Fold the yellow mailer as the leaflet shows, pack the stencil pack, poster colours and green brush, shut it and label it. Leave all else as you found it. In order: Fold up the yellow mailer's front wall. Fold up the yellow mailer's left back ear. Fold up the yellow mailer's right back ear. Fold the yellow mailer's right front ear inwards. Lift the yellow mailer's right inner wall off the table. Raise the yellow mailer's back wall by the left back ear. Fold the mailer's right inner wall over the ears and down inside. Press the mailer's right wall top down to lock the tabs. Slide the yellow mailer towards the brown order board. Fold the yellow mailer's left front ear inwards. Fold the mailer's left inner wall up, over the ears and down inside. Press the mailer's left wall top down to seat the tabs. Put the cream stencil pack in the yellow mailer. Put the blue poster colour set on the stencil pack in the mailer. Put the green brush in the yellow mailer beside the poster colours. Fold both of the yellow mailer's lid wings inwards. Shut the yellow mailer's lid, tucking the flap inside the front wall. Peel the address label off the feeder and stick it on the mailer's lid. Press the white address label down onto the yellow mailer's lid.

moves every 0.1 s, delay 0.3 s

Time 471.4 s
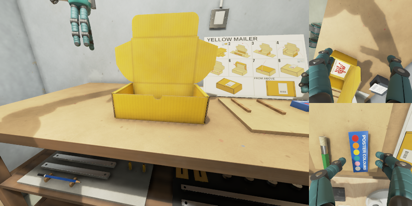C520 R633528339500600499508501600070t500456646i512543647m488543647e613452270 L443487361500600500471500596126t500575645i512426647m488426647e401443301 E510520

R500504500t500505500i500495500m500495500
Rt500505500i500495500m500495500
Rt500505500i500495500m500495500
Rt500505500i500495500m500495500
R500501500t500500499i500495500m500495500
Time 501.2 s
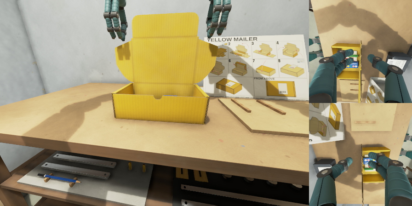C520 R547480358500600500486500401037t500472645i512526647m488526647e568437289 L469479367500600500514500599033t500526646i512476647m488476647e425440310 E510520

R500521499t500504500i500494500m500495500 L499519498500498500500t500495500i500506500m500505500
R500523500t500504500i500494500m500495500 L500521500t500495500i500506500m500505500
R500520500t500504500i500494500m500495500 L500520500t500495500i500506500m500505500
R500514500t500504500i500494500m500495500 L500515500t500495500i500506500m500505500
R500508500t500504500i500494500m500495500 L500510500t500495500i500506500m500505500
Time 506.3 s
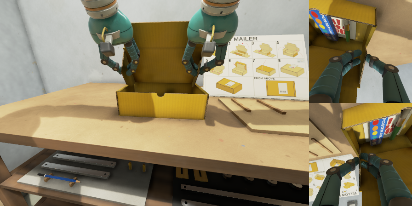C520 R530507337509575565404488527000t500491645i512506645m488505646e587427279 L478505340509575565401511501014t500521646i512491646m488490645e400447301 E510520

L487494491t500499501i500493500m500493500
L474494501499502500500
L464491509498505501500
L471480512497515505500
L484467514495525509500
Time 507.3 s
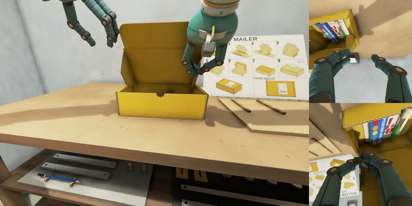C520 R530507338509575565404488527000t500491645i512507646m488506646e587427279 L463483341524583550411499545050t500535646i512467646m488467646e381439282 E510520

L535482508494537512500
L548492506493537512500
L556498504493536512500
L560502503494534512500e573494532
L560504502495532511500e576497524
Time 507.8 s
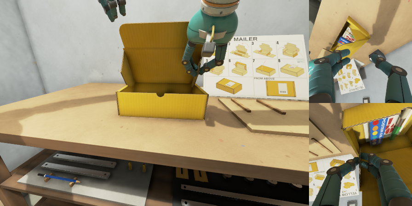C520 R530507338509575565404489527000t500491645i512507646m488506646e587427279 L478469346527594519461493592050t500535646i512467646m488467646e400434297 E510520

L552508500496525508500e567501516
L541515499498515505500e547504508
L530517499500507502500
L523518498
L515514498
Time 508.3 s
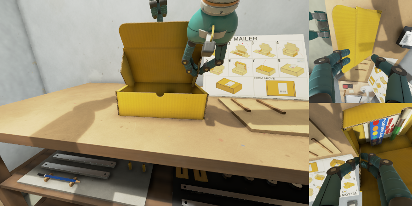C520 R530507337509576565404489527000t500491645i512507646m488506646e587427279 L507473345514599498512500599050t500535646i512467646m488467646e436433308 E510520

L507506499
hold
hold
Rt500510495i500495498m500491496
R500500501t500503499i500498500m500497499
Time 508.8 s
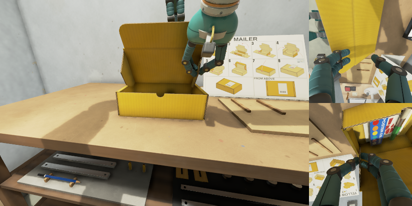C520 R530507337509575565404489527000t500491645i512507646m488506646e587427279 L514479345514599498514500599050t500535646i512467646m488467646e442436310 E510520

R500500500t500499500i500501500m500501500
R500500499t500498500i500502500m500502500
R499497495t500497500i500504500m500503500
R498493490t500497500i500505500m500504500
R497488483t500488500i500513501m500514500
R498485480t500478499i500520501m500521500
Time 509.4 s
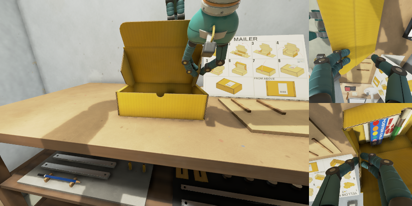C520 R530507336509576565404489527004t500487646i512508646m488508647e587427278 L514479345514599498514500599050t500535646i512467646m488467646e442436309 E510520

R503489483t500472499i500525501m500527500
R511494488t500474500i500527500m500528500e510492489
R527497492t500476500i500528500m500528500 Li500499501
R543498494t500477500i500528499m500528499
R552499496498502503500t500477500i500526499m500526499
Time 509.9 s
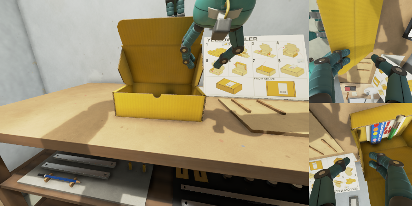C520 R532501328509575565404488527061t500458645i512536647m488536647e590422274 L514479345514599498514500599050t500535646i512468646m488467646e442436310 E510520

R551501499494504508500t500486500i500518499e548510461 Li500499500
R536504505488508517500t500491500m500508500e536511468
R519507512482512526500m500502501e522513482
R508508516480513529500t500499500m500499501
R503508517480514530500m500497501
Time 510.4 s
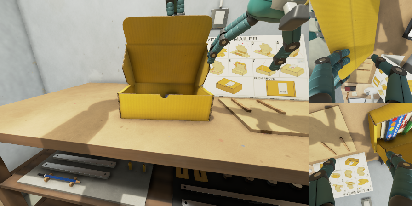C520 R555501327502582557409478534126t500428646i512571646m488574646e613427257 L514479345514599498514500599050t500535646i512467647m488467646e442436310 E510520

R503509516480514531500m500496501 Li500501500m500498501
R503510516480514531500m500496501
R502511516479514531500m500495501
R499512515479514531500m500496501
R495513515479514531500m500497501
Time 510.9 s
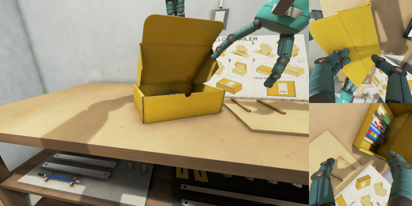C520 R558505334462588529442453567126t500427646i512572646m488574646e619437257 L514478345514599498514500599050t500535646i512467647m488467647e442436310 E510520

R491513515479513531500m500498501e499544515
R487513515479513531500m500499501e499555514
R484513514479513531500e497562511
R481513514479513531500m500501500e493564508
R480513513480513530500e490564504 Lm500500499
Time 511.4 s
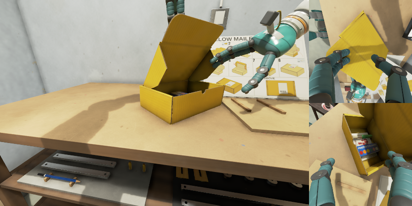C520 R554511342422561514489464593126t500427646i512572646m488569647e620460264 L514478345514599498514500599051t500535646i512467647m488467647e442436310 E510520

R482511511482512527500m500502499e489556499
R486509509486510522500e489545497
R492506505492505513500e492527498
R497502502497502505500
Lm500499501
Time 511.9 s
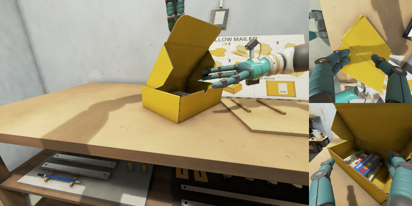C520 R545516349404521520521500598126t500428646i512571647m488571647e615490266 L514479345514599498514500599050t500535646i512467647m488467646e442436309 E510520

hold
R501499499t500503500i500496500m500496500 L499499499t500496500i500505500m500503501
R510496496t500511500i500488500m500488500 L493494493501497500500t500495500i500506500m500505500
R520493493t500511500i500488500m500488500e508502490 L487488487501493499500t500495500i500506500m500505500
R527491491t500509499i500489499m500489499e509506486 L485489484503486498500t500495500i500505500m500506500
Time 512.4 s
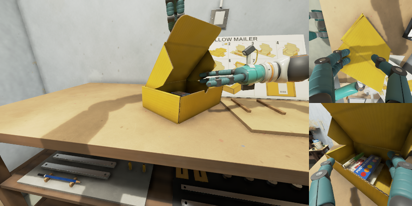C520 R545516349404517522523504597125t500428646i512570647m488570647e614493265 L514479344514599498514500599049t500534646i512468647m488468647e441436309 E510520

R533491490t500506500i500489500m500489500e510506485 L487494483504480498500t500498499i500502499m500501499
R539489489502499498500t500505500i500488500m500488500e510505485 L488498483505475497500t500493498i500506498m500505499
R541488489507498495500t500506500i500488500m500488500e507505487 L489499483505473496500t500488496i500510497m500508498
R532488494516495488500t500507499i500488500m500488500e504497494 L489500482505472497500t500485496i500512497m500510498
R519489500525493481500t500508499i500488500m500488500 L489500483506471497500t500503502i500497502m500496502
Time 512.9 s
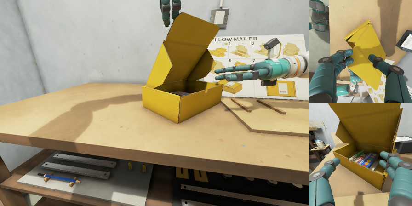C520 R561511344404518521522502597091t500442646i512551647m488551647e619494258 L507474336517598510483493598033t500527645i512476646m488477646e427430306 E510520

R510490503530492477500t500509500i500488500m500488500 L489501483506471496500i500493502m500492502
R507490504530491476500t500510500i500488500m500488500 L490500483505472496500m500492502e491486489
R506490504530490477500t500510500i500488500m500488500 L492501484505472497500e498485490
R506490505530490477500t500509500i500495500m500495500 L493503485506471497500m500499500e503487493
R505490507529488477500t500512500i500495500m500495500 L496505486506471497500e508488495
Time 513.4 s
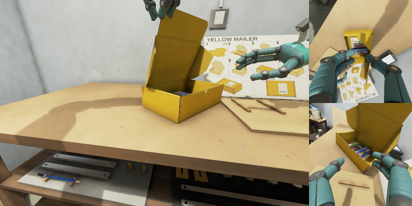C520 R572506344412541523502455589061t500455646i512533647m488533647e622489256 L501475327513595529435486575030t500524645i512477646m488476646e419424300 E510520

R504489510528486476500t500512500 L499506487505471496500
R502490512526484476500t500501500i500498500m500498500 L501508489505472496500
R502489513525483476500t500503499i500495499m500495499 L503508490506472497500
R502489513525482476500t500504500i500499500m500499500 L504510490506471497500
R502489513524481476500t500506499i500497499m500497499e496486509 L506510491506471496500e531491498
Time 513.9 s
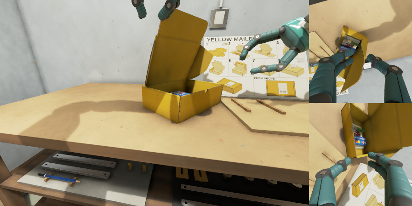C520 R575501348429563532455425548038t500470646i512525647m488525647e623481258 L498477320500590543405486528032t500525646i512476646m488475646e424417298 E510520

R501489514524481476500t500510497i500494498m500494498e496486507 L506511492506472496500e532492497
R501489514524480476500t500501500i500501500m500501500 L507511492506472497500
R498490514523479477500t500499501i500504501m500504501 L507511492506471497500
R495491514521477477500 L507511493506472496500
R490491515518474477500 L509511498505476496500
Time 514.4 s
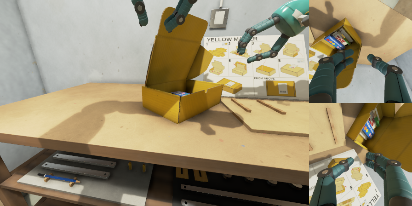C520 R576495356448575541416446492026t500477644i512520645m488520645e620475263 L501483315480585548404492473032t500525646i512476646m488475646e441414297 E510520

R487492515516472477500 L510511504504481497500
R485493515514471478500 L512511509503487498500e522506500
R483494513512472479500 L513509512502492499500
R478498506510479483500 L512507514
R474504498507487489500 L511507515500499500500
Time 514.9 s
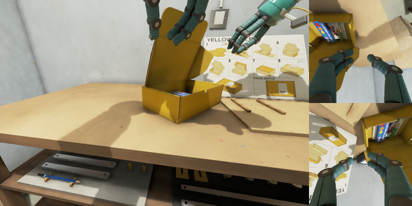C520 R571491364459580544422494438033t500474645i512524646m488524646e613471272 L506489316465583544423501437032t500525646i512476646m488475646e456416297 E510520

R475508493503494495500 L511507514
R480508492 L511506513
R489505495 L507503508
hold
hold
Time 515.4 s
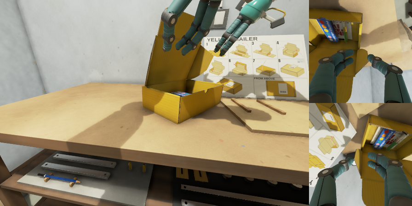C520 R559493364464583544438515423033t500474645i512524646m488524646e609471276 L512493323463583543425501434032t500525646i512476646m488475646e463421299 E510520

hold
R499496505499495496500 L494496502495509501500
R498492509498490492500 L489492504489518503500
R496490511497489490500 L486491505487521503500
R497491511498490489500 L486491505487521503500e473497503
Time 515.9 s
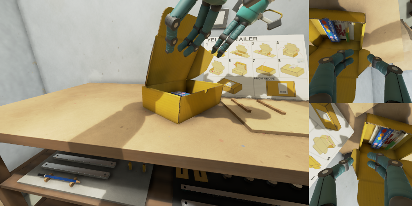C520 R558493364465584542441515421033t500474645i512524646m488524646e607470277 L512492324465584543421499438032t500525646i512476646m488475646e460421300 E510520

R498490511498490490500 L487490505488521504500
R498491510498490491500 L487490504488521504500
R497491510498490491500 L487491505488521504500
R497492509498491491500 L488493505488519503500
R498495505 L493495503493511502500
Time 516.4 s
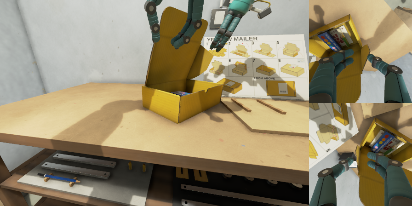C520 R557487370473591531462520410033t500474645i512524646m488524646e594461286 L505487327475591534404482477032t500525646i512476646m488475646e446421302 E510520

R500498502500499498500
R502500500
L501500500500500500500
hold
Rt500503500i500496500m500496500 L499501500t500496500i500504500m500504500
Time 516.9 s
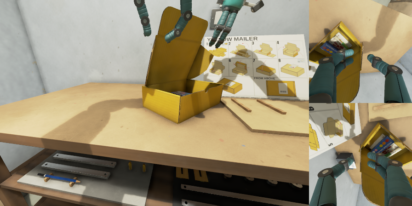C520 R556485372478594527471521406033t500474645i512524646m488524646e586456289 L502485328478593528403478496032t500525646i512476646m488475646e441422303 E510520

R499504501t500504500i500495500m500495500 L499504501t500495500m500505500
R498509503501500501500t500504500i500495500m500495500 L498509503501499500500t500495500i500504500
R497516505t500504500i500495500m500495500 L497516506501498500500t500495500i500504500m500505500
R496521507501500501500t500504500i500495500m500495500 L496521509502497501500t500495500i500504500m500505500
R495522508501500502500t500504500i500495500m500495500e500509501 L495523509502496501500t500495500i500504500m500505500e502507505
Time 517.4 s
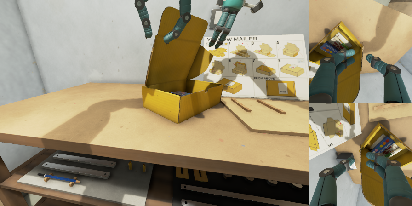C520 R556487373477593528471521407025t500478645i512520646m488520647e587458289 L501487328478593528403478496024t500521646i512479646m488479646e441423303 E510520

R496520507t500504500i500495500m500495500 L495521508502497500500t500495500i500504500m500505500
R498514504501500501500t500504500i500495500m500495500 L497514505502498500500t500499500i500504500m500505500
R498509502t500504500i500495500m500495500 L498508503t500501500i500504500m500505500
R500503502501500500500t500504500i500495500m500495500 Li500504500m500505500
Rt500504500i500495500m500495500 Li500504500m500505500
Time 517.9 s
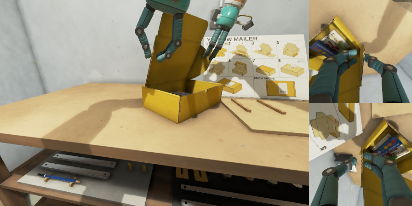C520 R553498376475592529471522407012t500484645i512513647m488513647e586463290 L499497333475592530403477489011t500514646i512485646m488486647e441427306 E510520

R500500500t500504500i500495500m500495500 L500500500i500504500m500505500
Rt500504500i500495500m500495500 Li500505500m500505500
Rt500502501m500499500 Li500505500
Rt500504498i500496498m500496498 Li500505500
Rt500510495i500493496m500491496 Lt500495499i500502499m500503499
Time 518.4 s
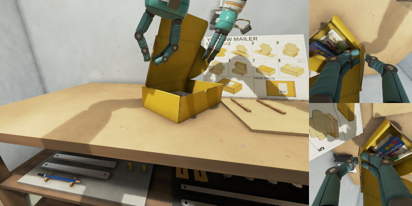C520 R553499377475592530471523407001t500489645i512507647m488507647e586463290 L499498333475592530403477489007t500516646i512491646m488494647e441428306 E510520

R500501500500501500500t500514492i500490494m500488494 L500500501500499499500t500496500i500502500m500501500
R499501497498507502500 L502501501502494498500t500499500
R498501494496513505500t500514493i500489495m500488494 L505501501504487496500t500495497i500504498m500506497
R497501493495519507500m500488495 L508502502505481494500t500489495i500508496m500510495
R495501492494523508500 L510502503506477492500t500486493i500510495m500512494
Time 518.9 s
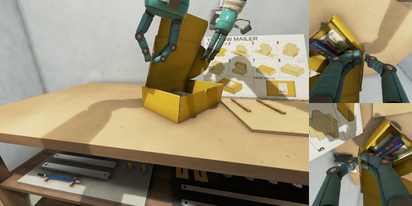C520 R553499376476592530466521408000t500491645i512505646m488506646e587463289 L499498333475592530403479485002t500514646i512495646m488495647e441428306 E510520

R493501491493526509500 L510501504507474492500t500487494i500508496e512499499
R493501491493526509500 L510500505508474492500e512497498
R493501492494524509500 L510501505508476492500e512498498
R494502492496522509500 L508502504508479494500
R496505490499518509500 L506504501509485497500
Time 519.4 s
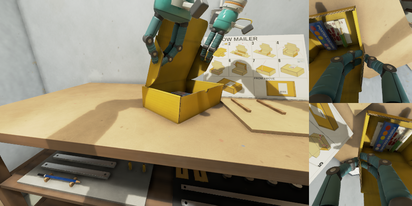C520 R550500372475592530429504430000t500490645i512505646m488506647e590466288 L504499335475592530417496444000t500513645i512498645m488497646e447428306 E510520

R499507488502514510500 L504506499510492500500
R501510484506511510500 L500509496510499504500
R503512481510509509500 L496511493511505507500
R502512478510509507500 L492512492510510508500
R499512476509509506500e528513474 L487511494509513507500
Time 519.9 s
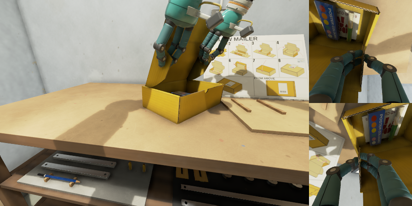C520 R549502366471587540411490456000t500490645i512505646m488505646e601473281 L506502335470587540432510427000t500513645i512498645m488497646e453427305 E510520

R494509476508510504500 L483509497507515505500
R492506477505512502500 L480506500504516504500
R489503479502513501500 L478503503502516502500e472493499
R487502479500514500500 L478502506500515500500
R485501480500515500500 L478501507499515500500
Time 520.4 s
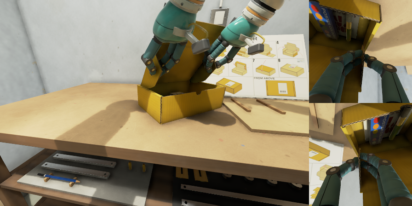C520 R548507354474576560404488473000t500490645i512505646m488505646e614480269 L499506333474576560415512448000t500513645i512498645m488497646e450425304 E510520

R484500481500516500500 L478501508499515500500
R483500482499516500500 L479501510500515500500
R482500484499515500500 L480501511500515500500
R483500486500514499500 L481501511500515500500
R483500487500514499500 L483501511500513500500e465503491
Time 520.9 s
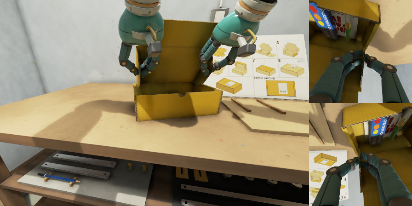C520 R541507343492575565401488501000t500490645i512505646m488505646e609482274 L488507337492575565404511475000t500513645i512498645m488497646e428424303 E510520

R485500489499512500500 L486501510500511500500e472502491
R488499492499510500500 L489501510499509500500
R491500495500507500500 L492501508499507500500
R493500497500505500500 L494501506500505500500
R496500498
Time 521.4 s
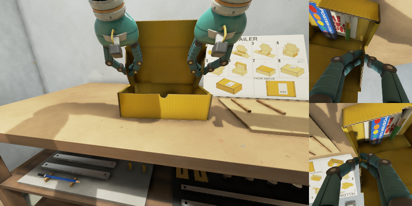C520 R533507336508575565404488525000t500490645i512505646m488505647e597483282 L480507343508575565401511499000t500513644i512498645m488497646e411426298 E510520

Ri500490496 L499501501
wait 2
Lt500494498i500504499m500506498
L500500500t500501500i500501500m500501500
Lt500501500i500498500m500499500
L500500499t500502500i500497500m500497500
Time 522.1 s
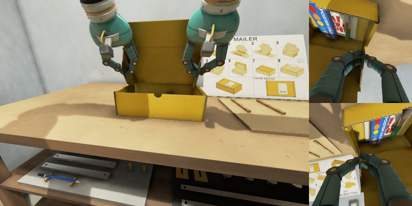C520 R531507335510575565405488529000t500490645i512505646m488505647e594483284 L478507344511575565401511504000t500513644i512498645m488497646e407427297 E510520

L500497495t500503500i500495500m500496500
L499492489t500507500i500487501m500488500
L498487483t500517499i500479501m500479500
L497486481t500525498i500475501m500476500
L493489485t500515500
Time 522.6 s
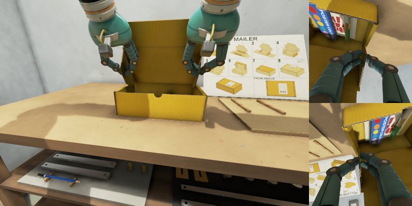C520 R531507335510575565405488529000t500490645i512505646m488505647e594483284 L478506342510575565401511503007t500518646i512494645m488493646e406426296 E510520

L487493492t500503500
L474494501499502500500t500495501m500496500e467511482
L465492508499505501500e455517474
L471481511497514505500
L485469512495523509500
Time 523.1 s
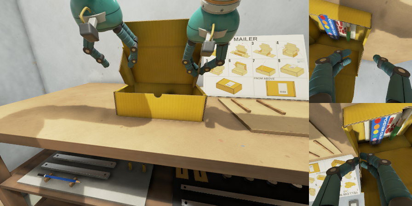C520 R531507335510575565405488529000t500490645i512505646m488505647e594483284 L473500335511575565401511504052t500538645i512468646m488468646e396426289 E510520

L495464512495527510500
L498464512495529510500e492505493
L500464512495530510500e498508503
L506466511494532511500e509501512
L515468510494535512500
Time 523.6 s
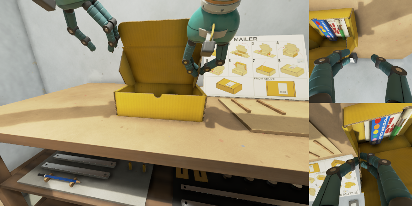C520 R531507335510575565405488529000t500490645i512505646m488505647e594483284 L463486341522582553407500538049t500534645i512467646m488468646e383429278 E510520

L529477508493536512500
L542486506493536512500
L553495504494536512500
L560500502494536512500e569492534
L561503501494534512500e575496529
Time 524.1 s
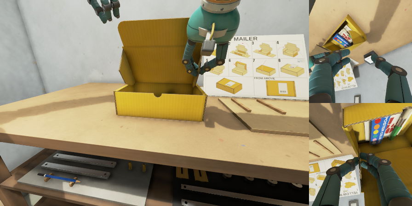C520 R531507335511575565405489529000t500490645i512505646m488505647e594483284 L472470345529592525449492586050t500534645i512467646m488467646e398425290 E510520

L557505501495530510500e573502522
L546512499497520506500
L535517498499510503500
L526518498
L520516498501501500500
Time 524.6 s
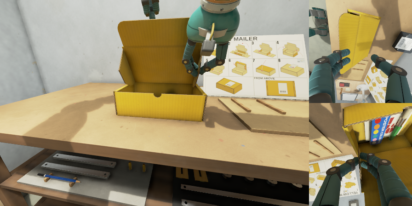C520 R531507335510575565405488529000t500490645i512505646m488505647e594483284 L503471345516599499510500599050t500534645i512467646m488467646e435425305 E510520

L511509498
L503503499
hold
hold
Rt500507497i500495498m500494497 L499501497
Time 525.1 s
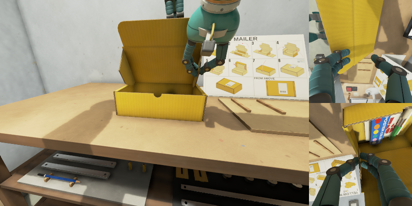C520 R531507335510575565405488529000t500490645i512505646m488505647e594483284 L514479344514599498516500599050t500534645i512467646m488467646e442429306 E510520

Rt500499500i500499500m500499500 L498502493
Rt500499500i500502500m500501500e502495500 L498502492500501500500
R500500500t500498500i500503500m500503500 L498501494
R500499500t500497500i500505500m500504500e501491501 L499501497i500499500
R499498498t500493500i500511500m500510500e501489501
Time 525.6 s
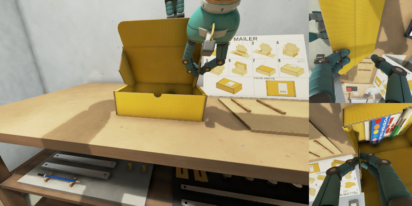C520 R531507335510575565405488529000t500488645i512505647m488506647e594482284 L513479342514599498516500599050t500534645i512468646m488467646e440428306 E510520

R499495494t500485500i500515500m500515500e501490501 Li500498501
R498491490t500485499e500487502
R498488484t500492499e501480502 Le501497499
R498485480t500502500e502475501
R498487481e500475501 Li500498500
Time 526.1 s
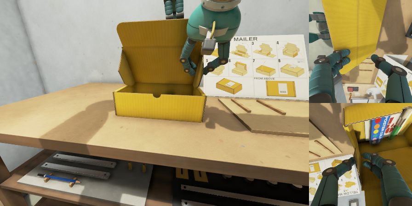C520 R530506333510575565405488529024t500476646i512518646m488518647e595477285 L513479341514599498517500599049t500534645i512468646m488467646e439428306 E510520

R498490485i500501500e498478501
R499492490e499482500 L500500500
R499495495t500501500e501486499
hold
hold
